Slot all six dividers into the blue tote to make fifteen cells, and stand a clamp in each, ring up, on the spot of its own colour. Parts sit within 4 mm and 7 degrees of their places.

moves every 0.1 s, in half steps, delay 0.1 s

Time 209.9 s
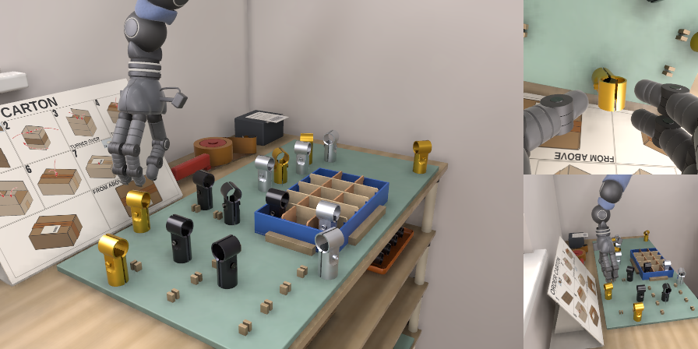C522 R439585463492597477467476409041t500467677i515531679m485531679e533423484

R500498498
hold
hold
hold
R502518496t500501500i500499500m500499500e486532495
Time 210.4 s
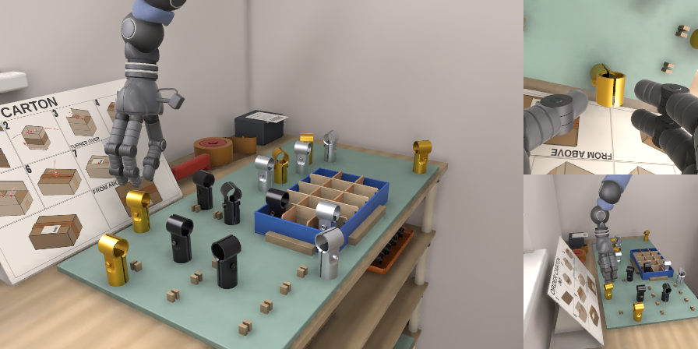C522 R438585463492597477467476409041t500467677i515531679m485531679e533424484

R501538490
R499544490
R499532492t500505500i500495500m500495500
R502518494t500506500i500494500m500494500
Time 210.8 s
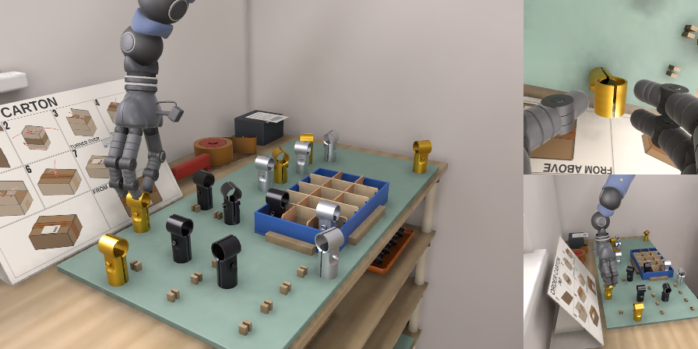C522 R437592461492597477467476409039t500468677i515530678m485530679e530431483

R504506496i500494500m500494500
Rt500506500i500494500m500494500
Rt500503499i500497499m500497499
R504498500t500508497i500494497m500493497
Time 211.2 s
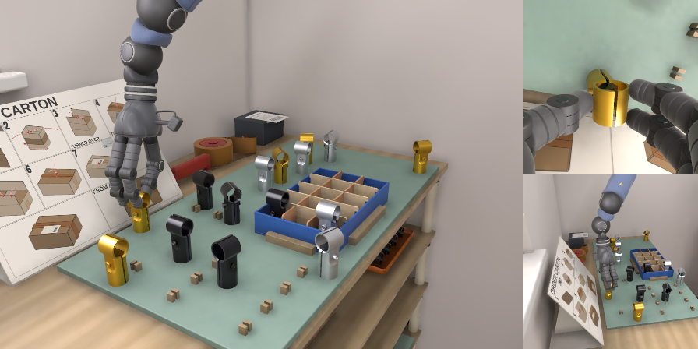C522 R437595461492597477467476409030t500473677i515525679m485525679e530432484

Rt500513495i500490496m500490496
Rt500515494i500489496m500489496
Rt500514495i500489497
hold
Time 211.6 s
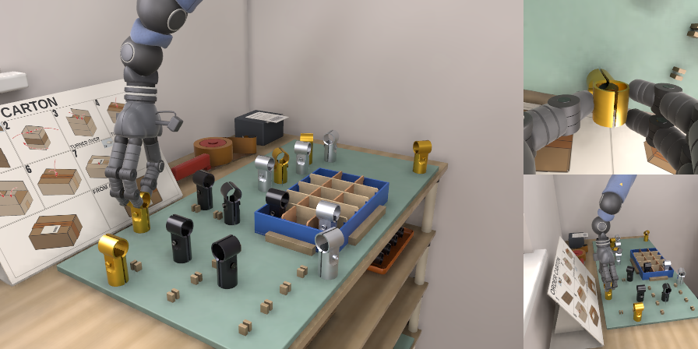C522 R437595461492597477467476409028t500475676i515525678m485525678e530432484

Rm500489497
R504494498
hold
R504494498
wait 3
R508468499
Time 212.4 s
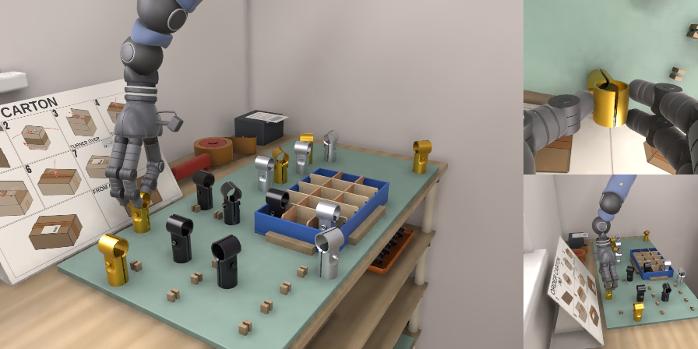C522 R438595461492597477467476409028t500475676i515525678m485525678e530432484

R514438499
R529416494500502500500
R553414492500504500500e526428498
R581428489500506500500e534424503
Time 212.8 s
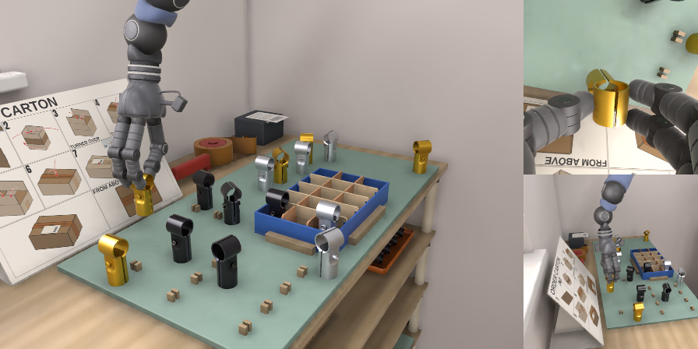C522 R443581460491597477466476409028t500475676i515525678m485525678e535417483

R603446489500508500500e540428507
R618466486500510498500e539440511
R624476486500512498500e539446511
R628482485498512498500e539452511
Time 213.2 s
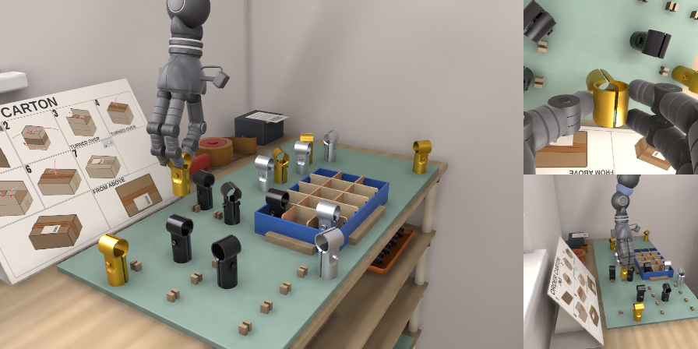C522 R466573457489597479459476412028t500475676i515525678m485525678e546400485

R628484485498510498500e537456509
R628482485500510498500e537458509
R628482485500510498500e536460507
R628486485500510500500e534466507
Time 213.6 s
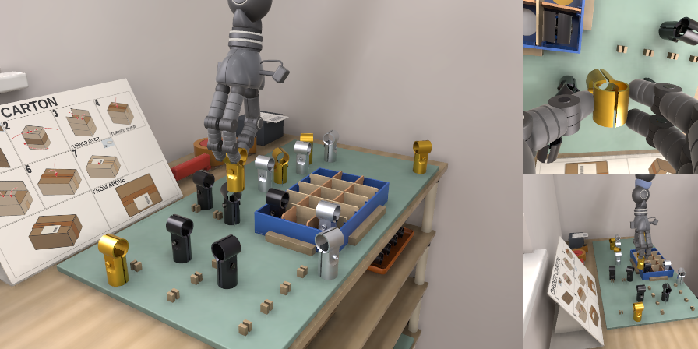C522 R492570454487597479452476416028t500475676i515525678m485525678e555388486

R624494486500510498500e528476506
R603510489500510498500e511498511
R579528491498506498500e493520513
R549540494498504498500
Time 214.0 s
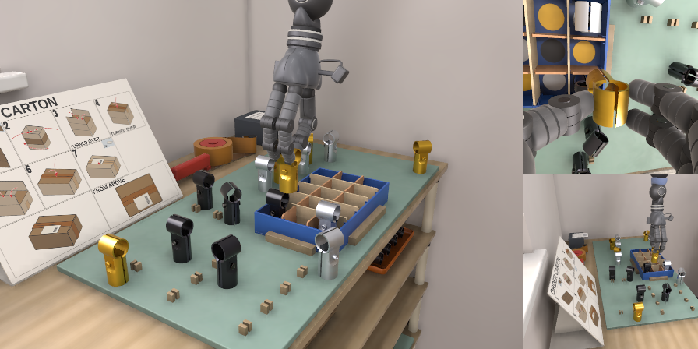C522 R514572451486597480447476419028t500475676i515525678m485525678e559385488

R526540498
R512526499
R506510499
hold
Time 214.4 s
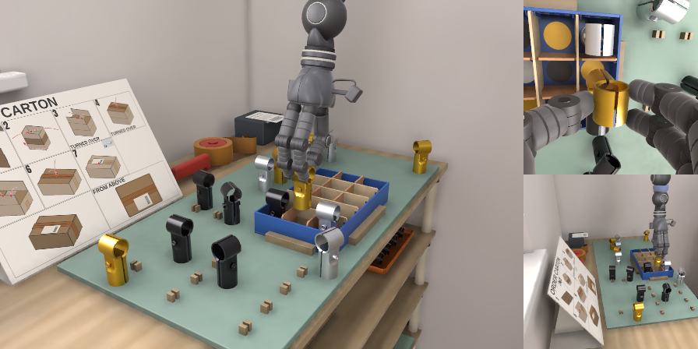C522 R517579451487597480446476420028t500475676i515525678m485525678e556390490

R504496498
hold
hold
hold
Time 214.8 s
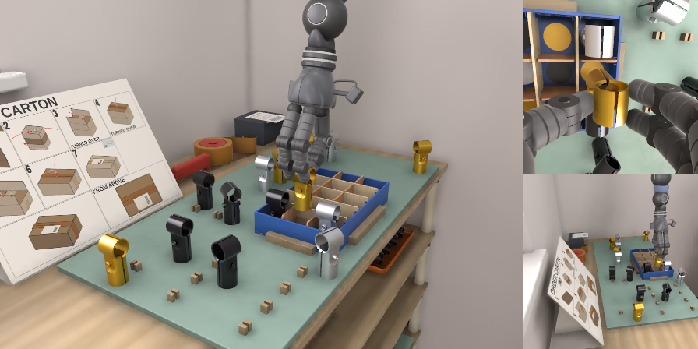C522 R517579451487597480446476419028t500475676i515525678m485525678e556390490

hold
hold
R502498500
hold
hold
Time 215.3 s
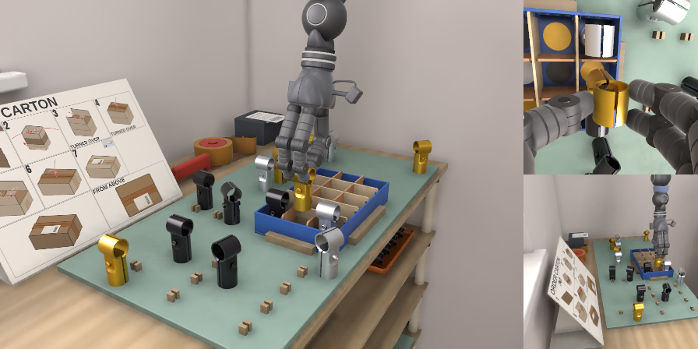C522 R517579451487597480446476419028t500475676i515525678m485525678e556391490

hold
R502514502500500502500
R502534502
R500550502
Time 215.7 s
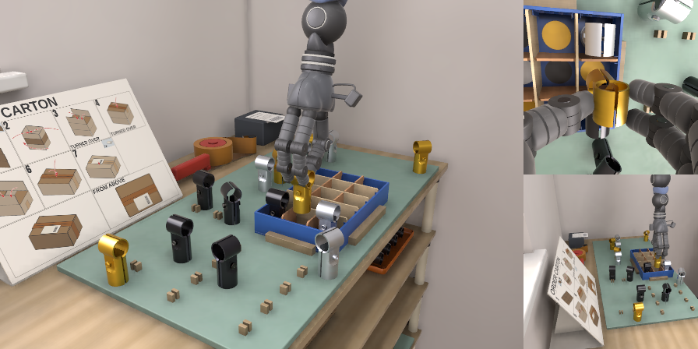C522 R516583451486597480446475419028t500475676i515525678m485525678e554394491

R500554502500500502500
R502544500
R504528500
R504512500
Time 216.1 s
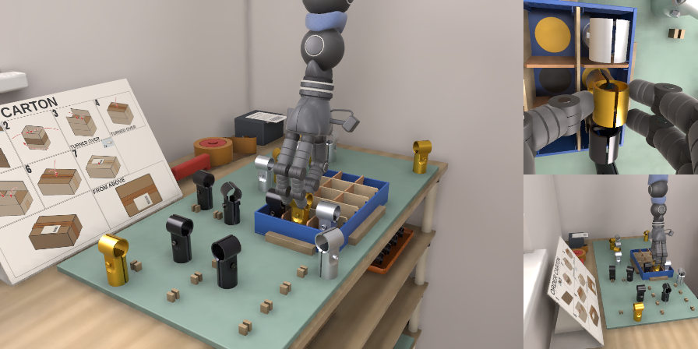C522 R516593451486597479446475420028t500475676i515525678m485525678e550404494

R504504500t500510497i500492497m500491497
Rt500503499i500497499m500497499
Rt500499500i500501500m500501500
Rt500498500i500502500m500502500
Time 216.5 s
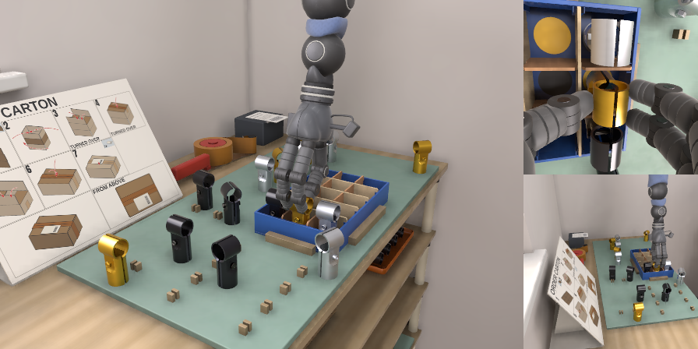C522 R516594451485597480446475420030t500473677i515525678m485525678e549405494

Rt500498500i500503500m500503500
hold
hold
hold
R498478504500504500500
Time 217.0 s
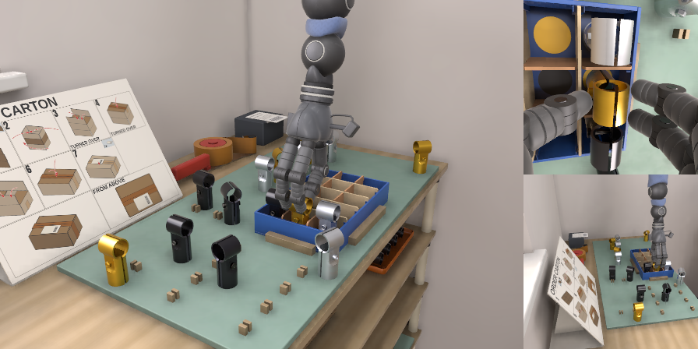C522 R516594451485597480446475420035t500471677i515528678m485528678e549405494

R487458509500510500500t500496500i500503500m500503500
R466450521500520500500e515466491
R445456534500532500500i500503500e513476493
R422468544500542500500e506494500
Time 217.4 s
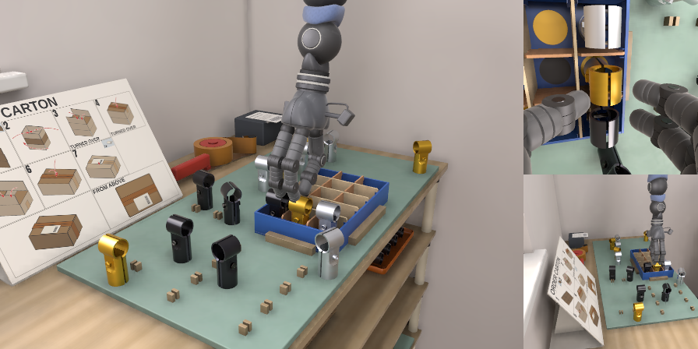C522 R511586454484597481438475426040t500468677i515530678m485531678e553397493

R412480549500548500500
R412488549500548500500
R422496546500544500500
R445500534502532500500
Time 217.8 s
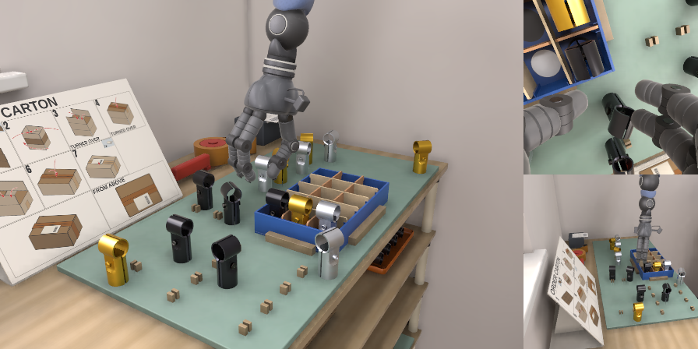C522 R492583464479597487417476450042t500467677i515532678m485531678e553399495

R466502519502520500500
R485504507502510502500
R496504504500506502500
hold
